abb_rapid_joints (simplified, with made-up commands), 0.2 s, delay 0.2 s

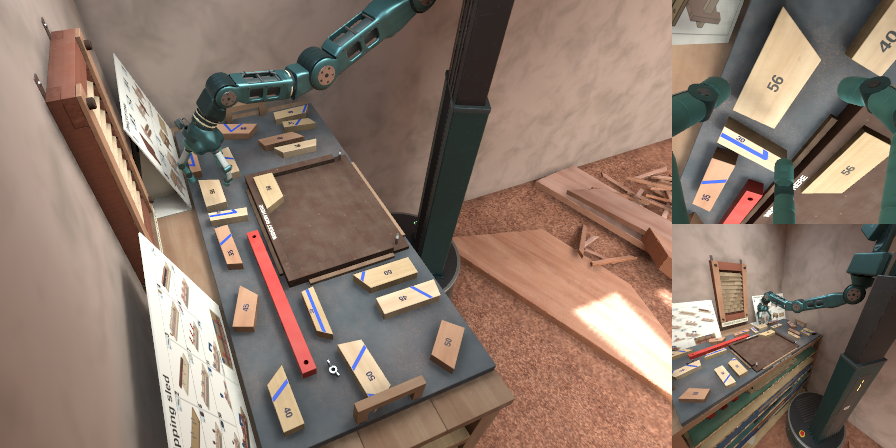R joints -38 60 42 -8 -62 -167, 596 386 112, 0 0 -100, -89 -45 0, 92, tips 0 -54 152, 47 27 153, -46 27 152. Torso joints 704. Base. Camera 199 1278 872, 5 -69 -72, -100 -7 1
MoveAbsJ [-38.1,59.5,41.9,-8.4,-62.4,-167.4], v10, fine, tool0;
g_MoveTo 91.5;
Set_thumb [0.0,-54.3,152.4];
Set_index [47.0,27.1,152.6];
Set_middle [-46.5,26.8,152.2];
Set_torso [704.0];
Set_base [0.0,0.0,0.0];

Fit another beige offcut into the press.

MoveAbsJ [-38.1,59.7,43.1,-8.3,-63.7,-167.6], v30, fine, tool0;
g_MoveTo 91.9;
Set_thumb [0.0,-54.5,152.4];
Set_index [47.2,27.3,152.6];
Set_middle [-46.7,27.2,152.3];
Set_torso [677.9];
Set_base [-0.1,0.0,0.0];
